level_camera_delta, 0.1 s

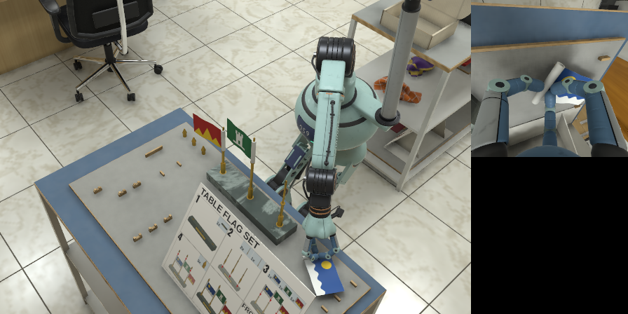R 268 1261 777, 5 92 -38, 17 -38 -91, 9, tips 0 -18 133, 8 6 132, -7 6 132. Base. Camera 2137, 2 73 68, 100 -2 0

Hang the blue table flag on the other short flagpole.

R500492500500500500491t500504498i500498500m500496499
